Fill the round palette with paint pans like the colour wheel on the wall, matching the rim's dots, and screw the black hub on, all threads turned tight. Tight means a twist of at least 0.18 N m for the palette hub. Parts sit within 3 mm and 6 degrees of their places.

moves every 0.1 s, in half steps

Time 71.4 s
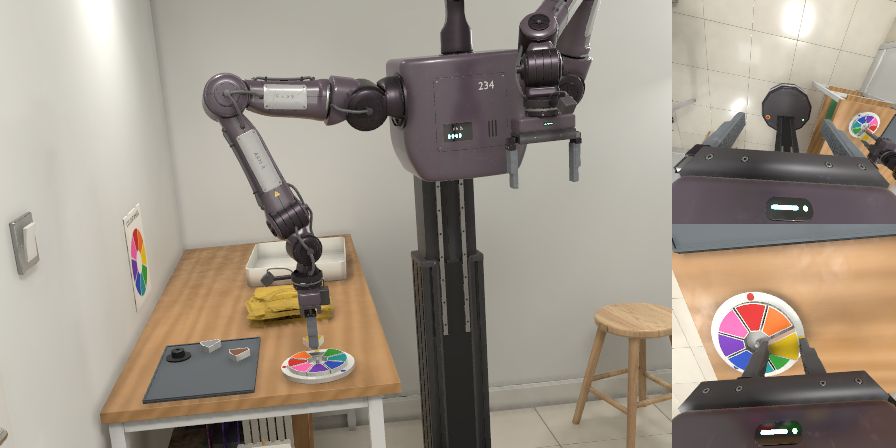C512 R476653656501600500493500600043e441516664 L595566616500600500401500484110e641457669

hold
R500500503500500500500
hold
hold
R501504498
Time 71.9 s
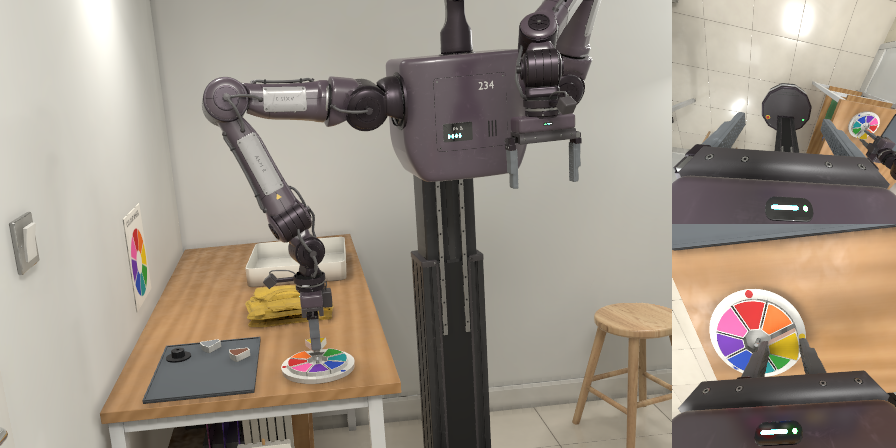C512 R477654655500600500495500600043e441517664 L595566616500600500401500484110e641457669

R500510497
R501514498
R502516501
R500514503
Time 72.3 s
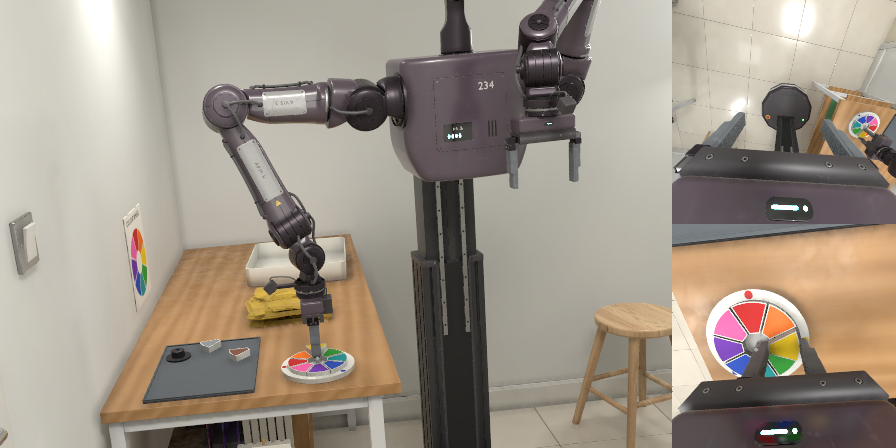C512 R477658655500600500495500600043e441520664 L595566616500600500401500484110e641457669

R500510503
R503506502
R502502504
R501500506
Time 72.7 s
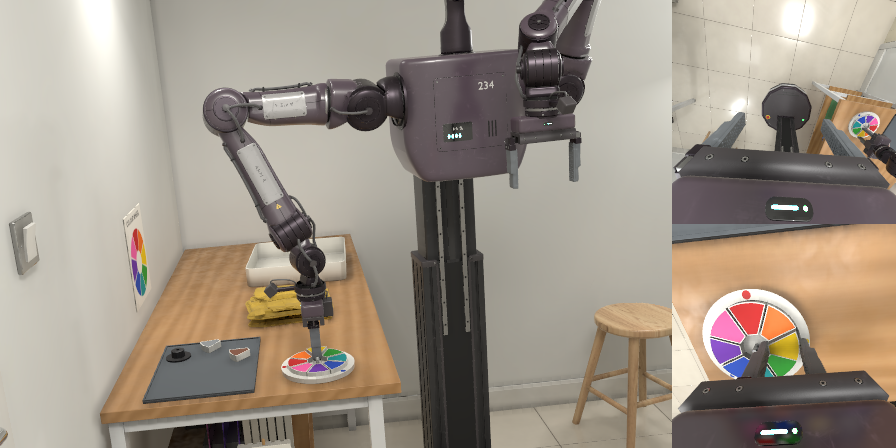C512 R477659655501600500495500600043e441522665 L595566616500600500401500484110e641457670

R500500507
hold
R500500503
R502504501
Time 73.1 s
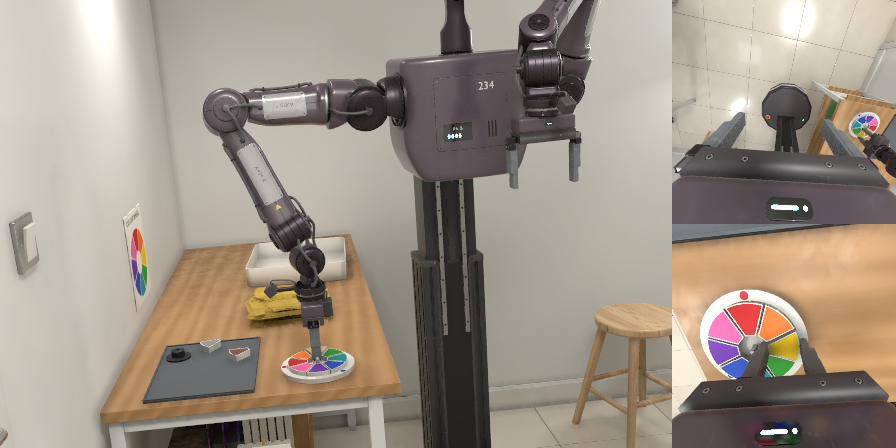C512 R477659656501600500495500600043e441522665 L595566616500600500401500484110e641457669

R502506501
hold
hold
hold
R500500503499502502508
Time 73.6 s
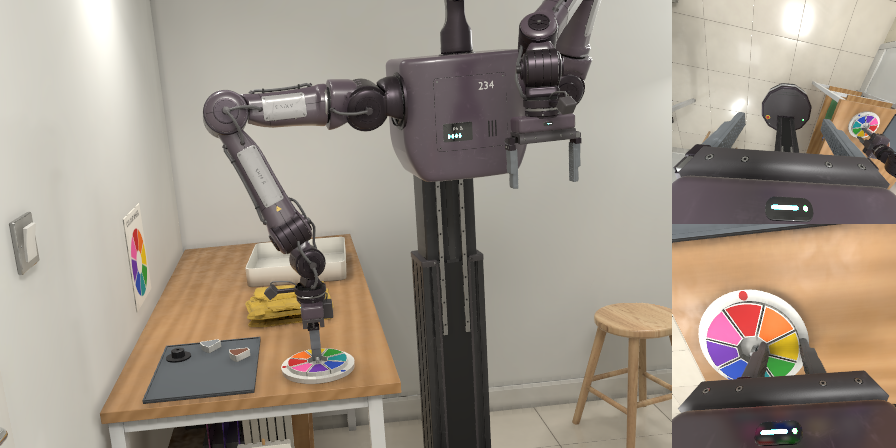C512 R477660656500600500495500600043e440523665 L595566616500600500401500484110e641457669

hold
R500500503500500500500
hold
R502498501
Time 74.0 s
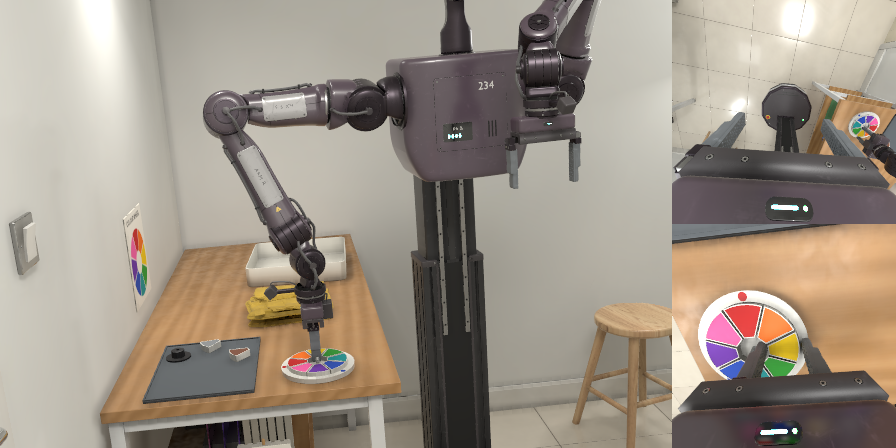C512 R477660656500600500495500600051e440524665 L595566616500600500401500484110e641457669

hold
hold
hold
R503474502500500500493
R500450503500498500500
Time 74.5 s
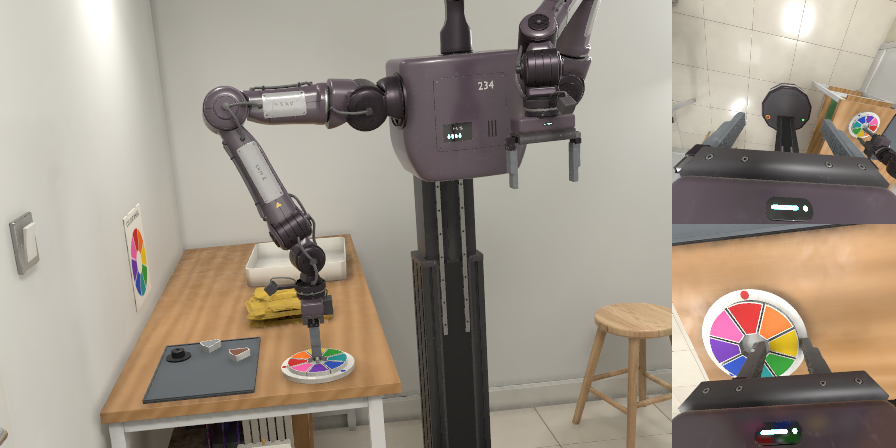C512 R477656656500600500495500600051e441521664 L595566616500600500401500484110e641457669

R486450505500492500500
R473462509500484500500
R446476514500470500500
R419488521500456500500
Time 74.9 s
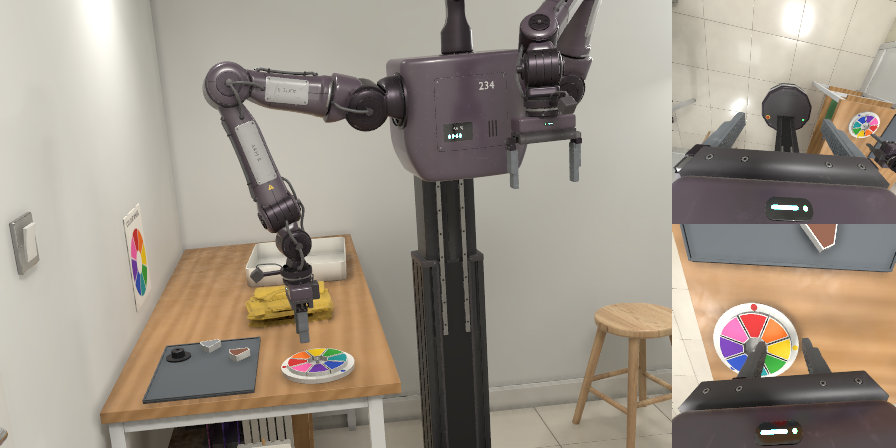C512 R467649658500600500477500597050e443509662 L595566616500600500401500484110e641457669

R396496524500444500500
R384498527500436500500
R381498527498434499500
R381498527498434499500
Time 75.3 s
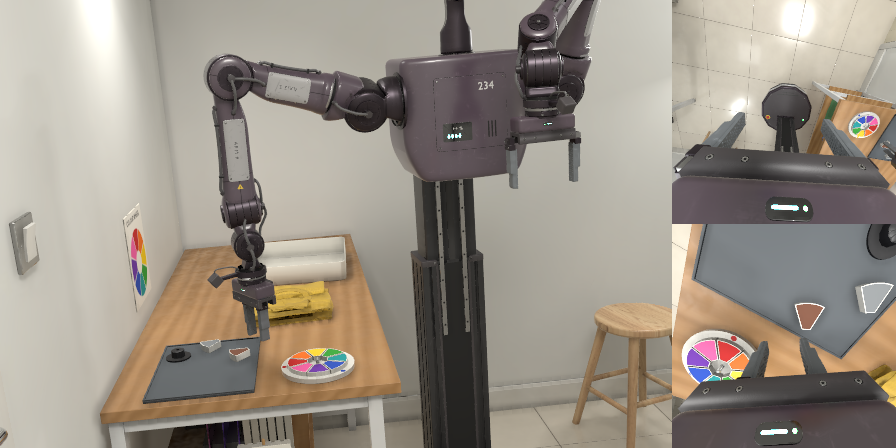C512 R441649663501600500434500575044e445504660 L595566616500600500401500484110e641457669

R381498530499432502500
R381498530499432502500
R381500527500434500500
R382502528500436500500
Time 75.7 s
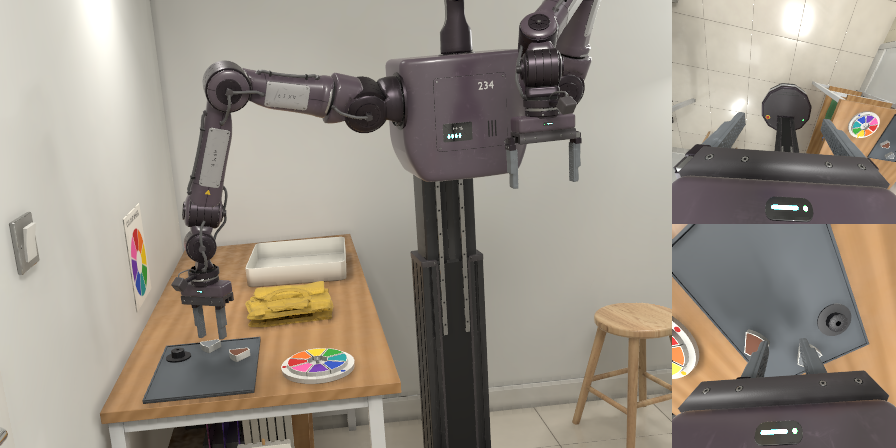C512 R418649668501600500408501539044e444508659 L595566616500600500401500484110e641457670

R395506525499440502500
R410512522499448502500
R437518517499464502500
R464520510499480502500
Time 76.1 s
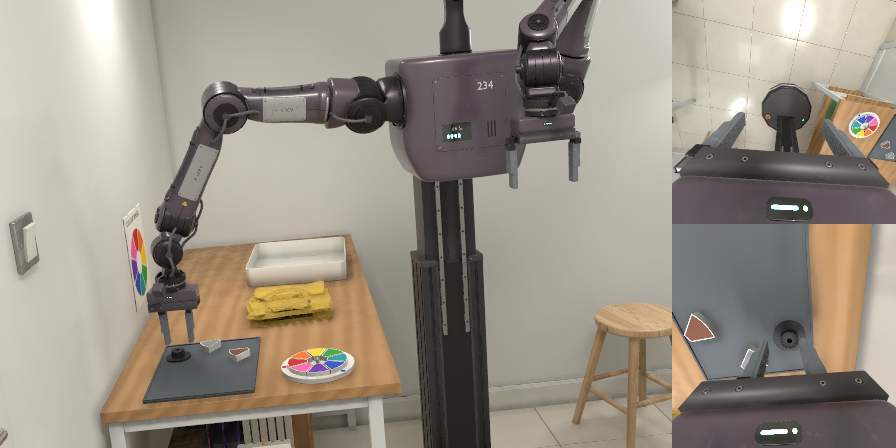C512 R397653673501600500400501499044e441519663 L595566616500600500401500484110e641457670

R484512505500492503500
R496502502500498503500
hold
hold
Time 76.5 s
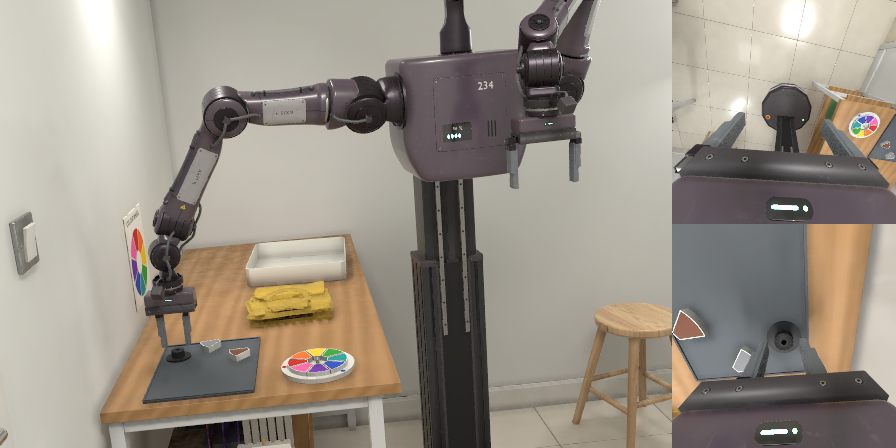C512 R395654673500600500400500497044e441522664 L595566616500600500401500484110e641457670

R502512501
R503526502
R503528502
R500520503500500500500
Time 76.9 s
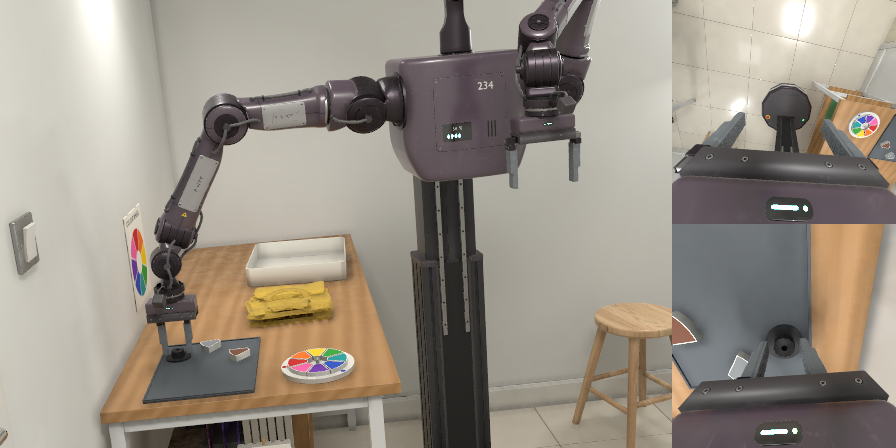C512 R395659673500600500400500497044e440526666 L595566616500600500401500484110e641457670

R502508501
hold
R502498501
R500498503500500500482
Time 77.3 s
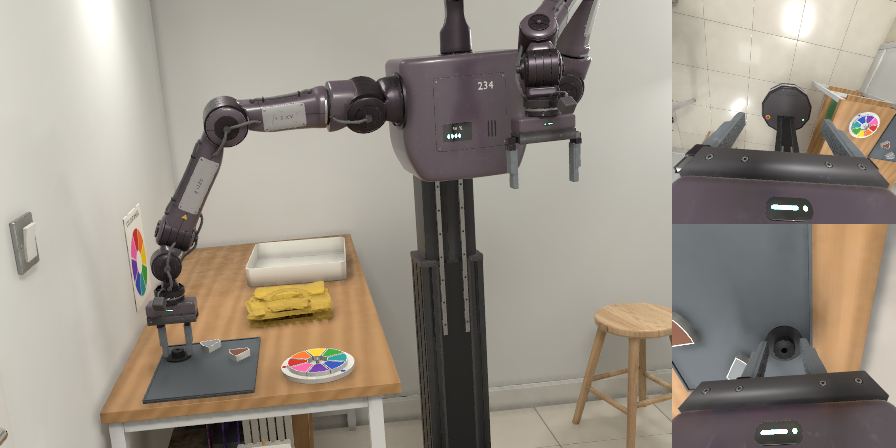C512 R395660673500600500400500497044e440527667 L595566616500600500401500484110e641457670

hold
hold
hold
R503498502500500500494
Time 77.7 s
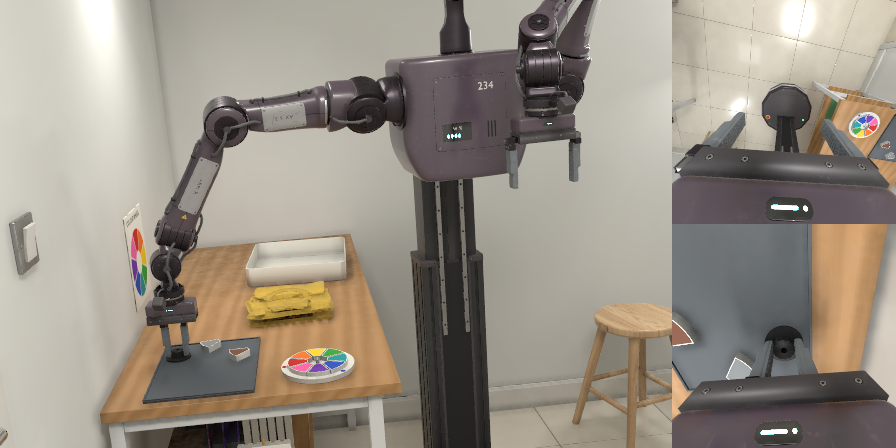C512 R395660673500600500400500497029e440527667 L595566616500600500401500484110e641457670

hold
R502498501
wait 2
R502474501
R504450501
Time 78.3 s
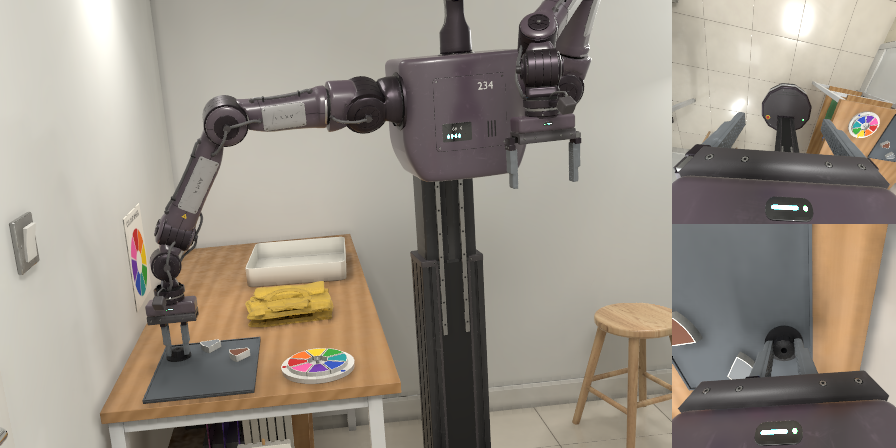C512 R395658673500600500400500497029e440525666 L595566616500600500401500484110e641457670

R513448500500494500500
R528460493500486500500
R549474485500474500500
R573486478500460500500
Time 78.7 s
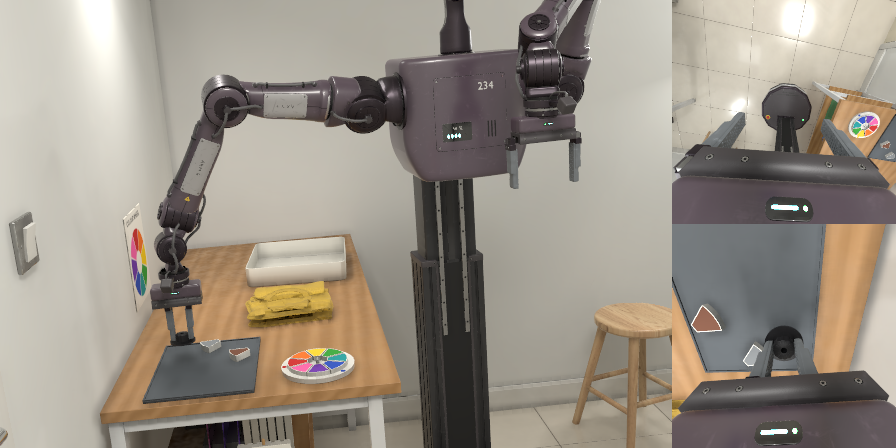C512 R400650671500600500401500489029e442515660 L595566616500600500401500484110e641457670

R590494471500450500500
R601498467498446499500
R607500466498444499500
R607498466500442500500e517478468
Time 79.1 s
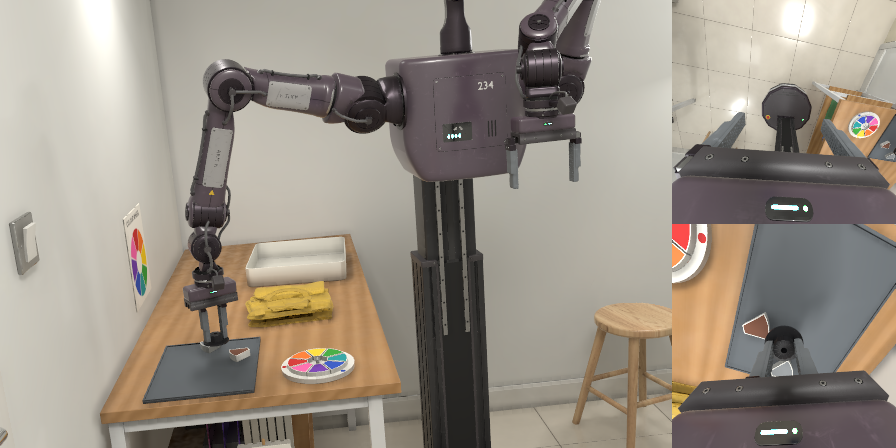C512 R420649664500600500412500452029e446507655 L595566616500600500401500484110e641457670

R605498465501442498500
R605498465501442498500
R607498466500442500500
R606498468500444500500
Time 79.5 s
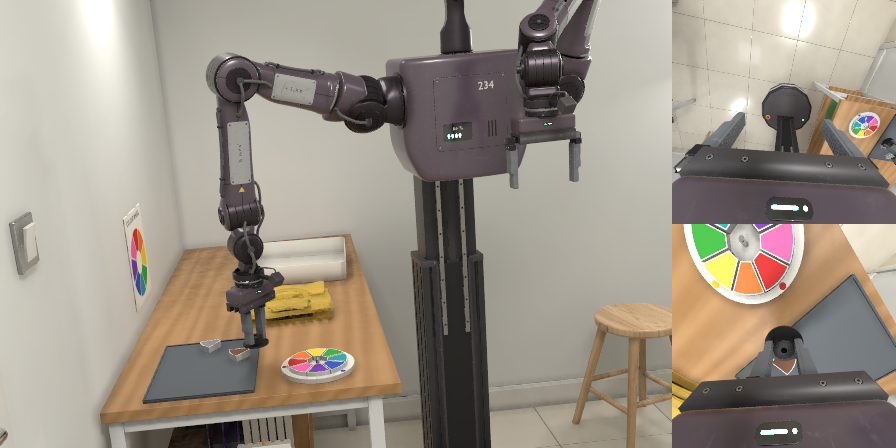C512 R447649655500600500447500415029e449504649 L595566616500600500401500484110e641457669

R604500466498444499500
R601500467498444499500
R594504469500450500500
R581506474500456500500e493534500
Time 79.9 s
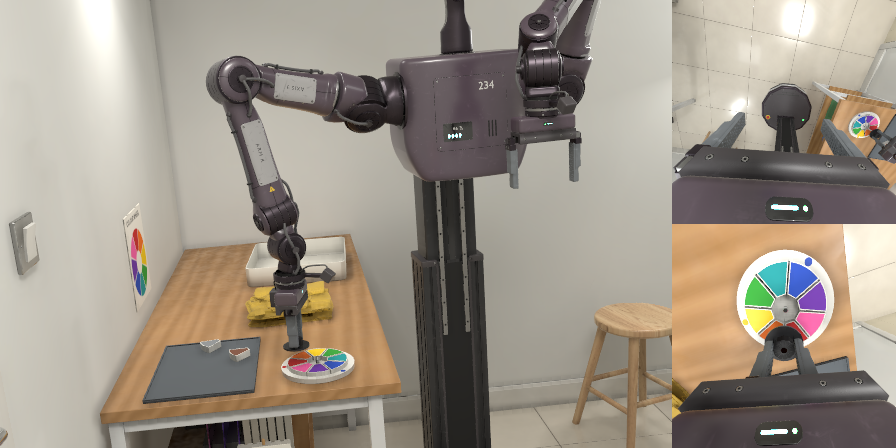C512 R469650647500600500486500401029e449507648 L595566616500600500401500484110e641457669

R556508483500470500500
R534512491500482500500
R517514498
R503512502
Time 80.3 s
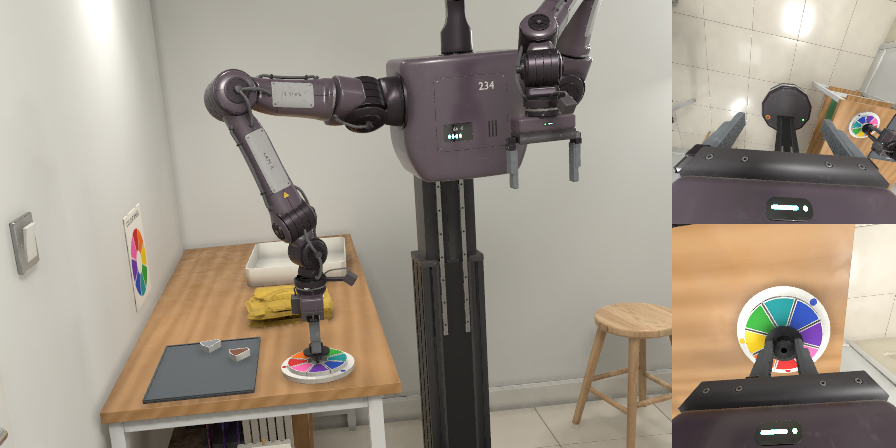C512 R478652645500600500503500400029e446514649 L595566616500600500401500484110e641457670

R502506501
R502502501500500500500
hold
hold
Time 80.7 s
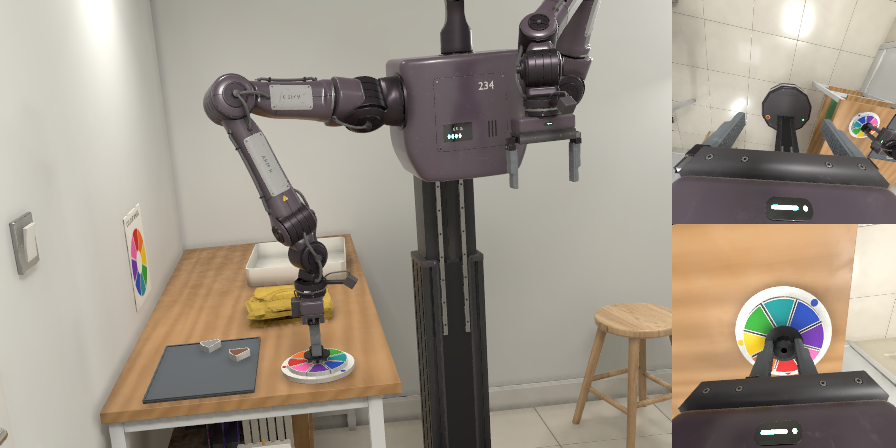C512 R478654645500600500503500400029e445515650 L595566616500600500401500484110e641457670

hold
R502500504
R502504504
R500504503
R502506501
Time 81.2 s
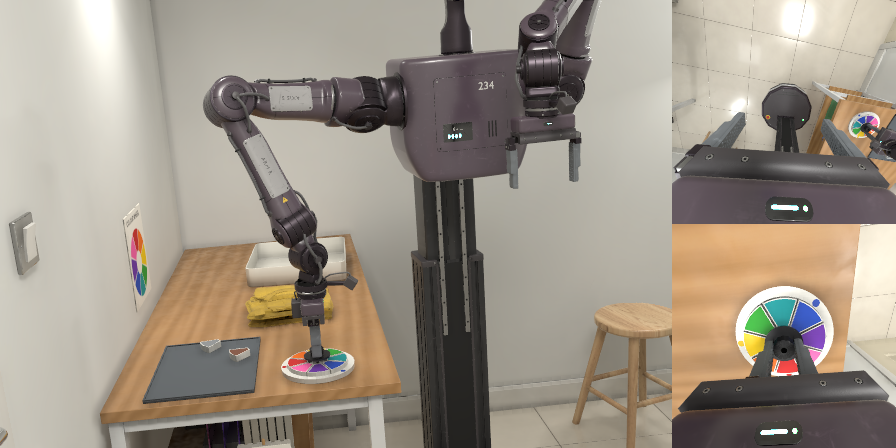C512 R478655645500600500503500400029e445516651 L595566616500600500401500484110e641457670

R502506501
hold
hold
R500502503500546500500
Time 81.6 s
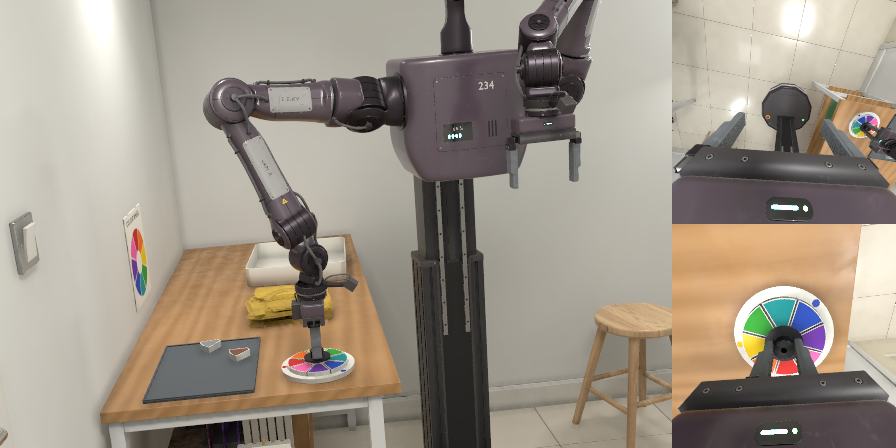C512 R478655645500600500503500400029e445517652 L595566616500600500401500484110e641457670

R500502503500594500500
R500502503500608500500
R500502503500610500500
R500502503500612500500
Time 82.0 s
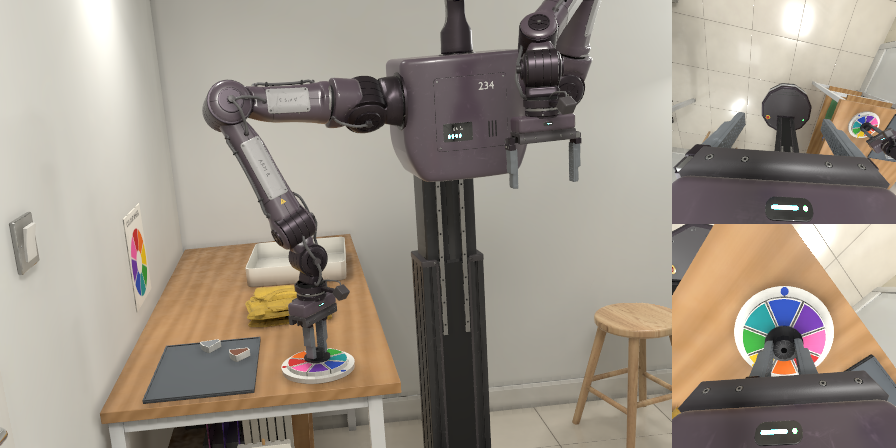C512 R478655645500600500433500426029e443519656 L595566616500600500401500484110e641457670

R500502503500612500500
R500502503500612500500
R502502504500610500500
R502502504500610500500
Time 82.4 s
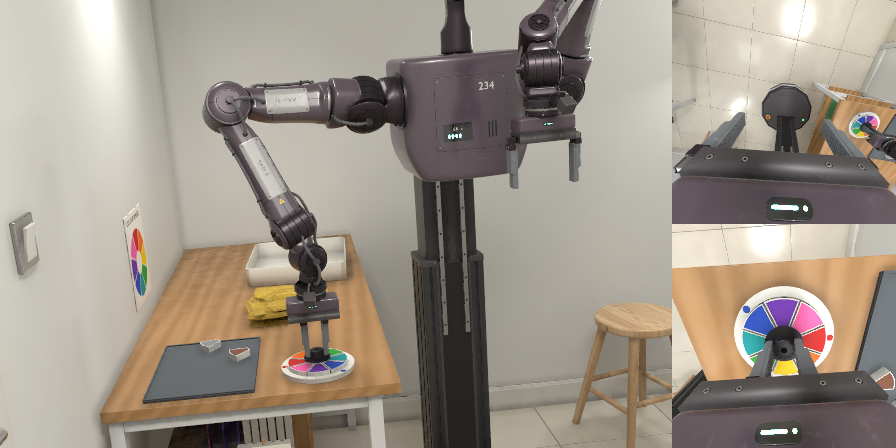C512 R478655645500600500400500501029e442520658 L595566616500600500401500484110e641457670

R502502504500612500500
R503502502500612500500
R503502502500612500500
R503502502500610500500
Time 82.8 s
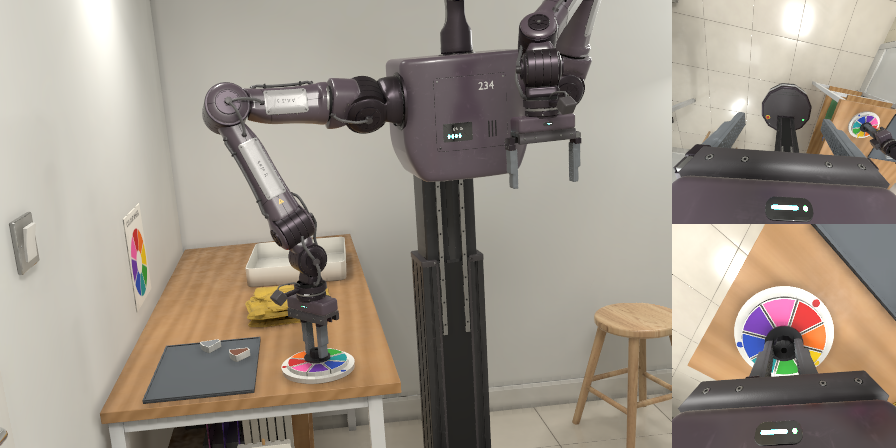C512 R477655645500600500427500569029e442520660 L595566616500600500401500484110e641457670

R503502502500610500500
R503502502500612500500
R503502502500612500500
R503502502500612500500
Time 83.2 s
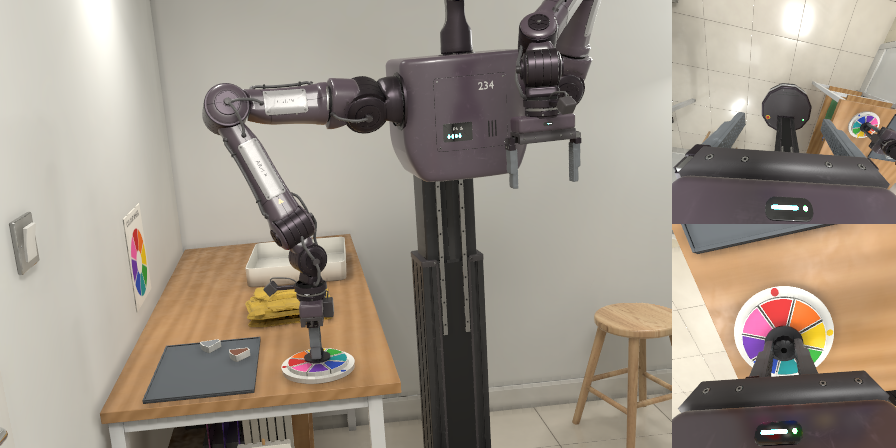C512 R477655645500600500514500599029e441521661 L595566616500600500401500484110e641457670

R503502502500610500500
R503502502500612500500
R502502501500612500500
R502502501500612500500
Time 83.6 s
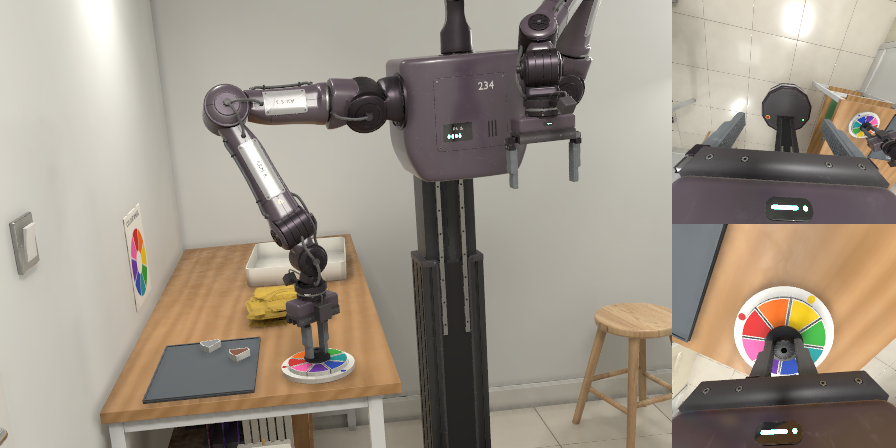C512 R477655645500600500577500564029e441521662 L595566616500600500401500484110e641457670

R502502501500612500500
R502502501500610500500
R502502501500610500500
R502502501500612500500
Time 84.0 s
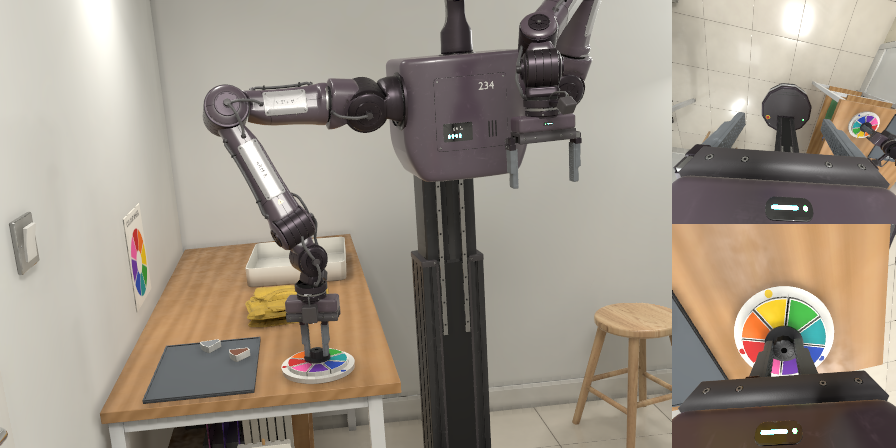C512 R478656645500600500597500475029e441521662 L595566616500600500401500484110e641457670

R502502501500604500500
R502502501500564500500
R502502501500522500500
hold
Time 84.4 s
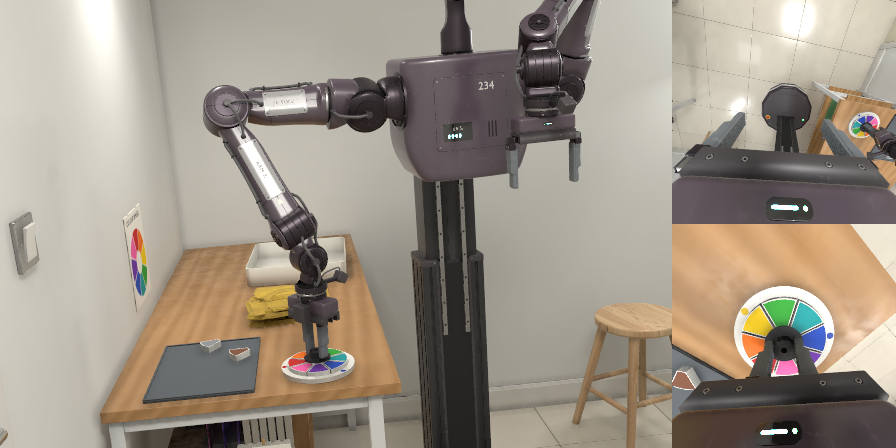C512 R478656645500600500573500432029e441522663 L595566616500600500401500484110e641457669

hold
R502502501500500500513
hold
hold
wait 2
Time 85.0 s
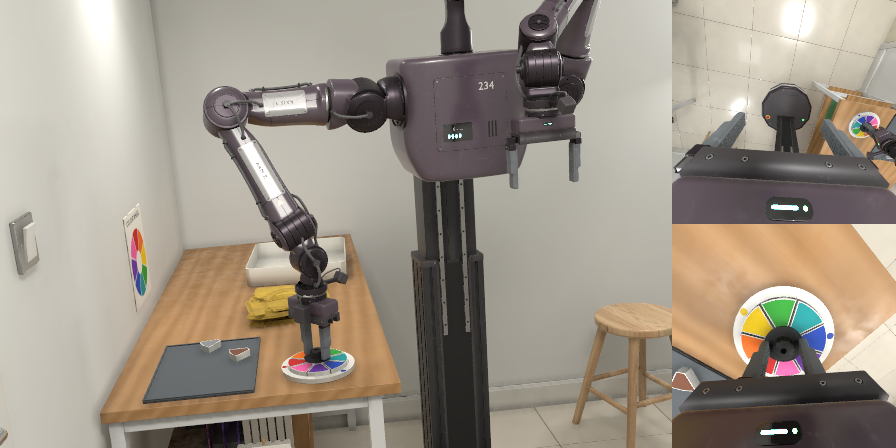C512 R478656645500600500573500432042e441522663 L595566616500600500401500484110e641457669

hold
R500496503500474500500
R500494503500428500500
R502496501500398500500e502496491
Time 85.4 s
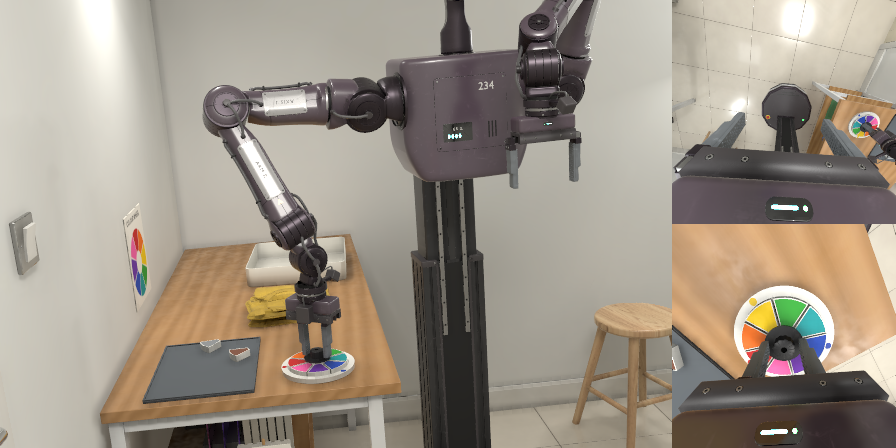C512 R478655645500600500593500462042e441522663 L595566616500600500401500484110e641457670

R502498501500388500500
R500498503500388500500
R502498501498388499500
R502498501498386499500
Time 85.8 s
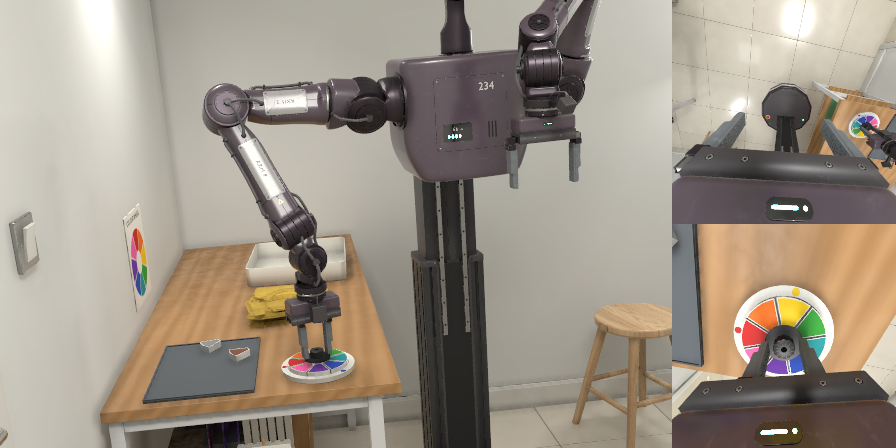C512 R478655645500600500589500547042e441521661 L595566616500600500401500484110e641457670

R500498503500386500500
R500498503500388500500
R502500501499388502500
R502500501499388502500
